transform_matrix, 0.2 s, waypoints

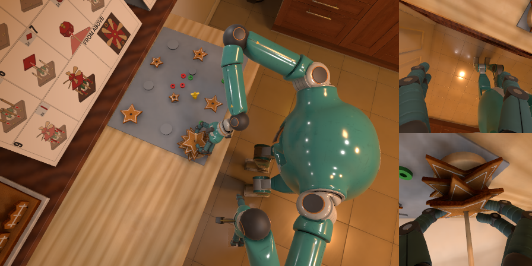R 490 -4 82, 64 18 -75, -19 98 6, 54, tips 0 -40 138, 12 37 132, -12 25 129. L 325 296 229, 1 1 -100, 0 -100 -1, 126, tips 0 75 145, 12 -74 147, -12 -74 147. Base. Camera 468 273 1058, 1 -31 -95, -100 -10 2
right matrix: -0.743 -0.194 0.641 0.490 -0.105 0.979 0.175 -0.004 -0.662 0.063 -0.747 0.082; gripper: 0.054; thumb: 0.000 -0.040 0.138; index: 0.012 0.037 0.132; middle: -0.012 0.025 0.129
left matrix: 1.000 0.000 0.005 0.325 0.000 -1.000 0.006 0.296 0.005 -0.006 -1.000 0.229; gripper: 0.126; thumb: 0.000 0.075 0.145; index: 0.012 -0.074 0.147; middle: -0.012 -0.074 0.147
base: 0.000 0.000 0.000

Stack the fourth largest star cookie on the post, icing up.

right gripper: 0.056; thumb: 0.000 -0.041 0.139; index: 0.012 0.039 0.134; middle: -0.012 0.027 0.129
